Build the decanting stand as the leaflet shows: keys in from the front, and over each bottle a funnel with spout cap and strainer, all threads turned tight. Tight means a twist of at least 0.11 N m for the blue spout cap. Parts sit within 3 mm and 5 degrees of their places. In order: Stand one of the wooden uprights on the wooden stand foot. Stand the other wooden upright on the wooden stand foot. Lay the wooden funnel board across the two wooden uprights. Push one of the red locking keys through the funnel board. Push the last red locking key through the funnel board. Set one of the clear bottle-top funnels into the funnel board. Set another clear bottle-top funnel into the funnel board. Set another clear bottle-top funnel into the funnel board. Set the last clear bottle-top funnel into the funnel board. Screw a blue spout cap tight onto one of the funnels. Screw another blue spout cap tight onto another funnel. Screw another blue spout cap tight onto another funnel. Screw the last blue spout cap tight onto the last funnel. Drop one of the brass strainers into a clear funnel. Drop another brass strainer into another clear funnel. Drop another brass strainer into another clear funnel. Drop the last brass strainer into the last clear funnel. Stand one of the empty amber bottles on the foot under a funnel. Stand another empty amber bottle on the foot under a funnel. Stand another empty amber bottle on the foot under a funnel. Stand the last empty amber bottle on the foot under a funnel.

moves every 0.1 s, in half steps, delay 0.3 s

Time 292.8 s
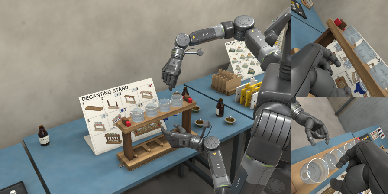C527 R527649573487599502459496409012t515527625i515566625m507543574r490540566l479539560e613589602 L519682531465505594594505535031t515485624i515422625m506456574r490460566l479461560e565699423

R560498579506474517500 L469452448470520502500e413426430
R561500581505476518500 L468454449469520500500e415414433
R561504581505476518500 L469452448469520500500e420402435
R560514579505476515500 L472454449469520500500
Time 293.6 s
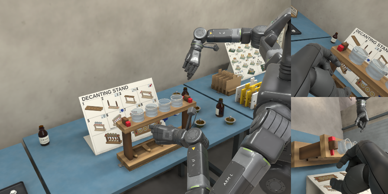C527 R551651607461592500494497400012t515527625i515566625m507543574r490540566l479539560e640604610 L507665507490545589599515504031t515485624i515422625m506456574r490460566l479461560e535670391

R504600503501496502500 L468454449469520500500
R499600498502496504500e486524503 L470454450469520500500
R499602498502496504500e480522501 L471454452468522498500
R500598500 L472454454468522498500
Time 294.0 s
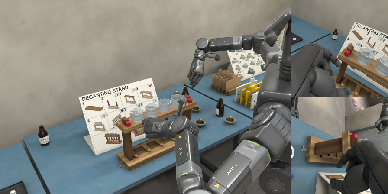C527 R556669613456590498502499400012t515527625i515566625m507543574r490540566l479539560e643611611 L501656496502564577598513486031t515485624i515422625m506456574r490460566l479461560e529647379

R502596499501498502500 L474456453469520500500
R502590499501496502500 L473454451467522501500
R501574497502496504500 L476460456469520500500
R501558497 L478464462473518500500
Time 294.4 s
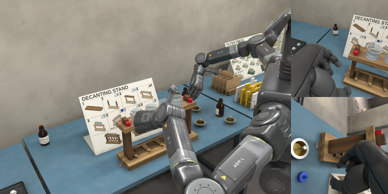C527 R556690613455589497504499400012t515527625i515566625m507543574r490540566l479539560e639616612 L496647486512580559595508470031t515485624i515422625m506456574r490460566l479461560e528634375

R500536500 L487474473482512500500
R502514499 L495486487491506500500
L500496496
hold
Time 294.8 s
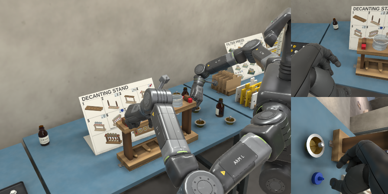C527 R556705612453588497507500400012t515527625i515566625m507543574r490540566l479539560e634622612 L491640476518590540590501457031t515485624i515422625m506456574r490460566l479461560e526629376

hold
hold
R500498500
L500500500
R500498500
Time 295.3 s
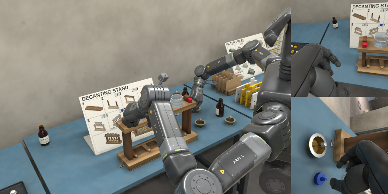C527 R556706612453588497507500400012t515527625i515566625m507543574r490540566l479539560e633623612 L490639475519591538589500455031t515485624i515422625m506456574r490460566l479461560e525628377

R500498500
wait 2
R491514500
R483530502
R477542503
R476542501
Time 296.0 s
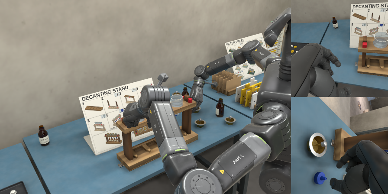C527 R556706613453588497506500400012t515527625i515566625m507543574r490540566l479539560e633623612 L490639476519591538589500455031t515485624i515422625m506456574r490460566l479461560e525628377

R479538499
R484528499
R491516500
R499504498500500500500
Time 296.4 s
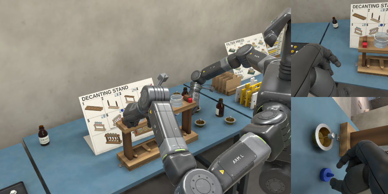C527 R551715613453588497507500400012t515527625i515566625m507543574r490540566l479539560e626628611 L490639476519591538589500455031t515485624i515422625m506456574r490460566l479461560e525628377

hold
hold
Rt500504500i500498500
R500498500t500506500i500496500 L502500499
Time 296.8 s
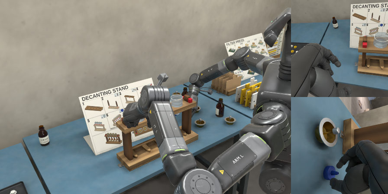C527 R549718613453588497507500400012t515527625i515566625m507543574r490540566l479539560e622631610 L490639476519591538589500455031t515485624i515422625m506456574r490460566l479461560e525628377

Rt500506500
Rt500505500i500496500
Rt500505500i501496500
Rt500505500i501496500
Rt499505500i500496500
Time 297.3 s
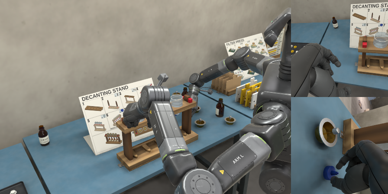C527 R549718613453588497507500400006t515532625i515563625m507543574r490540566l479539560e622631610 L490639476519591538589500455031t515485624i515422625m506456574r490460566l479461560e525628377

Rt500505499i500496500
Rt500503500i500499500
Rt501505498i501496498r500500499l500500499
Rt501509497i501492497m500500497r500500497l500500498
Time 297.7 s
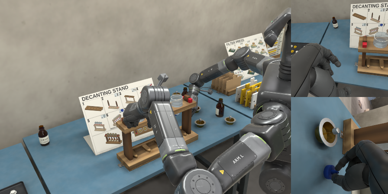C527 R549718613453588497507500400000t515538625i516559625m507543574r490540566l479539560e622631610 L490639476519591538589500455031t515485624i515422625m506456574r490460566l479461560e525628377

Rt501511496i502489496l501500497
R502494499m500500497r500500497 L502496499502500499500
R501474497m500500497r500500497l501501497e502480504 L503494510509496491500
R498450496501498502500m500500497r500500497 L501494520517494485500
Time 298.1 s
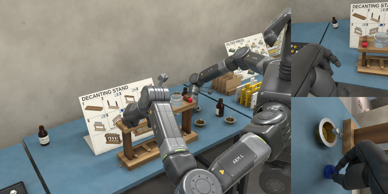C527 R549718613453588497507500400000t515540624i516558625m507543573r490540565l479539559e622631610 L490639476519591538589500455031t515485624i515422625m506456574r490460566l479461560e525628377

R484432490505494511500m500500497r500500497l500500498 L502494526521492480500
R470428481510488520500m500500497r500500497l500500498 L503494528523490479500
R458428474512484528500 L505492527523490479500
R453434474513484531500m500500497r500501497l500501498 L505492527521490480500
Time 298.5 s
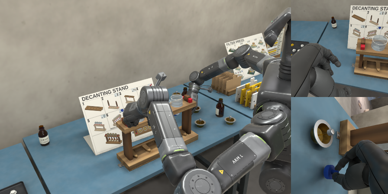C527 R549713613453588497507500400000t515540624i516557625m507543569r490540561l479540555e623627611 L491639478523587543590498457031t515485624i515422625m506456574r490460566l479461560e525629378

R453440474513482531500 L503492528521492480500
R451438473514482533500 L503492528522492482500
R453438472516484532500m500501498r499501499l500501499 L503494528523490479500
R454438471516484532500 L505494527523490479500e499506503
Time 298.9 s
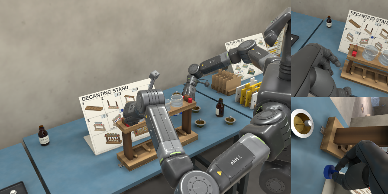C527 R541699609439579498516510402000t515540624i516557625m507544566r491540558l479540553e628622612 L491637484531575558592491463031t515485624i515422625m506456574r490460566l479461560e524631379

R456436471515484530500 L505494527521492480500
R456436471515484530500r500502499l500501499 L505492527521492480500
R458436470516484532500e497482499 L505494527521490480500
R459436467519484533500e493484499 L505494529523490479500
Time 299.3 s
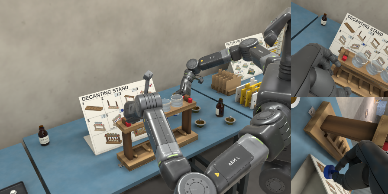C527 R530686603422563498524525406000t515540624i516557625m507544564r490541557l478541552e629620612 L492635491537560571593483466031t515485624i515422625m506456574r490460566l479461560e524634380

R461434468518486531500 L505494529522490482500
R463436467518486531500 L505494529522492482500
R463436467518486531500 L505494529521492480500
R463438467520486530500 L505494529523490479500
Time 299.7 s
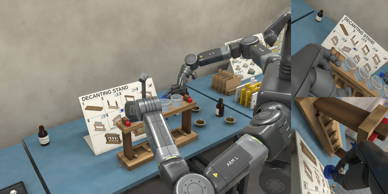C527 R520672597411545494526542413000t515540624i516557625m507545563r490543556l478542551e628617612 L492634498539542582592475469031t515485624i515422625m506456574r490460566l479461560e523636381

R465438466520488530500 L505494529523490479500
R469438464521488532500 L507494528523490479500
R470440463522488531500 L508494529521492480500
R473444464522488531500 L508494529521492480500
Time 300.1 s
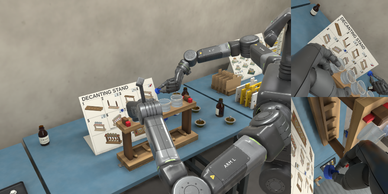C527 R512659590404526490524558422000t515540624i516557625m507545563r490543556l478542551e627615611 L493632504538523589590467470031t515485624i515422625m506456574r490460566l479461560e522640384

R476446465522490529500 L506494530521490480500
R478448464522490529500 L506494530521490480500
R477448462524490530500 L506494530523490479500
R479454463524492530500 L508494529523490479500
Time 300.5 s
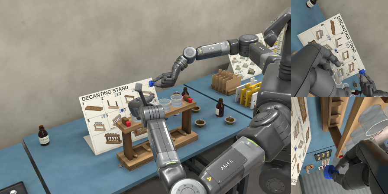C527 R505646583401506484515574434000t515540624i516557625m507545563r490543556l478542551e625614611 L494630510535503594586459470031t515485624i515422625m506456574r490460566l479461560e522645387

R484456463524492530500 L509492531521490480500
R486460462523494529500 L509494531521492480500
R487464462525494528500 L507494532521492480500
R489468461525494528500e484482495 L506494530521490480500
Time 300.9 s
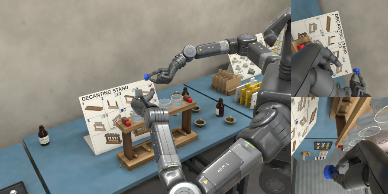C527 R500636575403488477502585448000t515540624i516557625m507545563r490543556l478542551e622613611 L494629517527484595582451468031t515485624i515422625m506456574r490460566l479461560e522654393

R490468462526494529500 L508492529522490482500
R492468462528496529500 L509494527521492483500
R493474463527496527500 L505498515512494489500e520548544
R494474461527496527500
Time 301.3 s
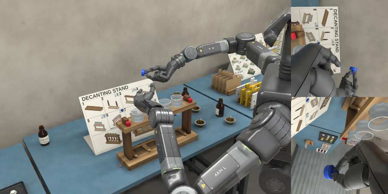C527 R497628568409474469486592463000t515540624i516557625m507545563r490543556l478542551e620611610 L495627524518467593576445466031t515485624i515422625m506456574r490460566l479461560e524666404

R495482458527498527500
R497480459527498527500
R501488462529498526500e469408457
R504496464530500525500e469434460 L502498499
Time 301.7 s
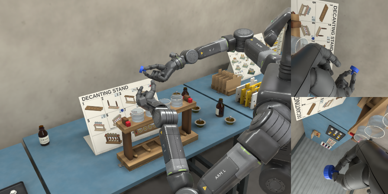C527 R495623560416463460469593480000t515540624i516557625m507545563r490543556l478542551e616605608 L496627528511457589573443463031t515485624i515422625m506456574r490460566l479461560e528675412

R508500467530502525500e470454466
R508504467530504525500e470470472 L503498501
R510508466530504523500e470482477
R512512465530504523500e470492481
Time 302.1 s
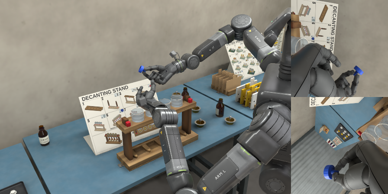C527 R496620551424457451451587498000t515540624i516557625m507545563r490543556l478542551e610587600 L496626527511457589574443463031t515485624i515422625m506456574r490460566l479461560e528675413

R516512465531504522500e472500485
R516516465531506522500e472506489
R517516467530506520500e474514493
R516516470528504520500e476518496
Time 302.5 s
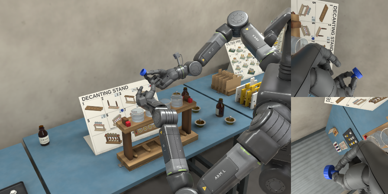C527 R497622545431456443437576517000t515540624i516557625m507545563r490543556l478542551e604582595 L496626527511457589573443463031t515485624i515422625m506456574r490460566l479461560e528675413

R511508481517502512500t502510496i501489496e487512500
hold
R502496499501500502500
hold
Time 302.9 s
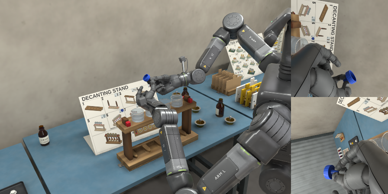C527 R500626538435459436428560534000t515540624i516557625m507545563r490543556l478542551e599585593 L496626527511457589573443463031t515485624i515422625m506456574r490460566l479461560e528675413

hold
R502498499
hold
L504496498
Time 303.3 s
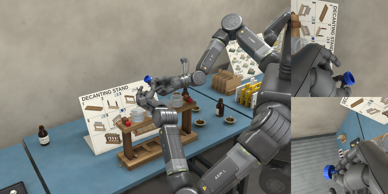C527 R501626537436459435427558536000t516540624i516557625m507545563r490543556l478542551e598585593 L496626527511457589573443463031t515485624i515422625m506456574r490460566l479461560e528675413

hold
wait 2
L503492514501498502500
L503486528502498504500
L505482536502498504500
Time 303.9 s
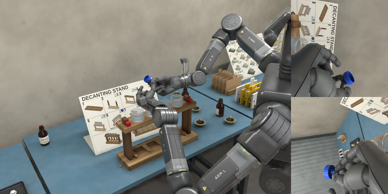C527 R501626537436459435427558536000t516540624i516557625m507545563r490543556l478542551e598585593 L496626527511457589574443463031t515485624i515422625m506456574r490460566l479461560e528675413

L504484530
L504490516
R504498498 L504494503
hold
